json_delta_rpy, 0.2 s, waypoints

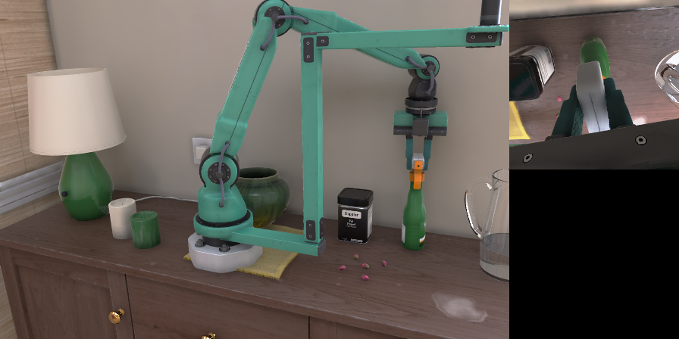R 215 -397 998, 0 0 -100, 15 -99 0, 24. Camera -885 -524 1332, 86 42 -30, 43 -90 -5

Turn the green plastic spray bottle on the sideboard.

{"arm": {"position": {"x": 0.1, "y": -1.8, "z": 4.5}, "rotation": {"roll": 0.0, "pitch": 0.0, "yaw": -12.0}, "grip": 0.00}}
